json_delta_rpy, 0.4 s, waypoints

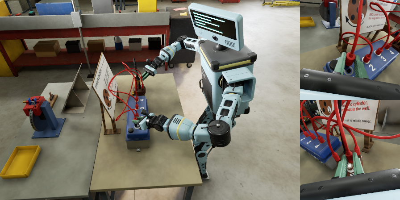R 540 -247 198, 70 58 -42, 64 -77 0, 15. L 587 259 227, 69 -58 -43, -64 -77 0, 23. Base. Camera 524 1100 1083, -3 -77 -64, -100 5 -1

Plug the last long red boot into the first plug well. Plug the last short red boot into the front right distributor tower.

{"right": {"position": {"x": -5.3, "y": 7.5, "z": -10.2}, "rotation": {"roll": 1.3, "pitch": -1.5, "yaw": 0.0}, "grip": 0.00}, "left": {"position": {"x": -6.5, "y": -7.0, "z": -10.8}, "rotation": {"roll": 0.2, "pitch": 0.4, "yaw": 0.1}, "grip": 0.01}, "base": {"forward": -0.7, "left": 0.1, "turn_left": 0.0}}
